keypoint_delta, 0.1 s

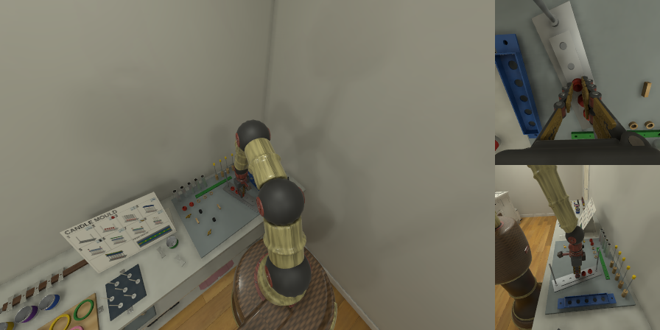R -34 995 597, 0 100 0, -80 0 -60, 19. Base. Camera 1054, 0 76 65, 100 0 0

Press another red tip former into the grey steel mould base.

R501513496494500495506500504 B500500500
